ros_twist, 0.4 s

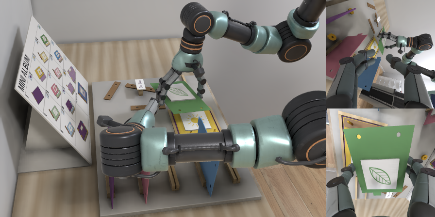R 427 -300 923, 13 3 -99, 96 24 14, 113, tips 0 -66 146, 12 64 147, -12 64 147. L 553 -73 1024, -34 -84 -41, -37 -28 88, 23, tips 0 21 146, 12 -20 146, -12 -20 147. Base. Camera 669 601 1554, -17 -79 -59, -98 19 3

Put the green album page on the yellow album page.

right_twist: {linear: {x: -0.116, y: 0.041, z: -0.113}, angular: {x: -0.01, y: 0.32, z: -0.56}}
right_gripper: {position: 0.098}
right_thumb: {thumb_x: 0.000, thumb_y: 0.000, thumb_z: 0.000}
right_index: {index_x: 0.000, index_y: 0.000, index_z: 0.000}
right_middle: {middle_x: 0.000, middle_y: 0.000, middle_z: 0.000}
left_twist: {linear: {x: 0.000, y: 0.001, z: 0.000}, angular: {x: 0.00, y: 0.00, z: 0.00}}
left_gripper: {position: 0.024}
left_thumb: {thumb_x: 0.000, thumb_y: 0.000, thumb_z: 0.000}
left_index: {index_x: 0.000, index_y: 0.000, index_z: 0.000}
left_middle: {middle_x: 0.000, middle_y: 0.000, middle_z: 0.000}
cmd_vel: {linear: {x: 0.000, y: 0.000}, angular: {z: 0.000}}
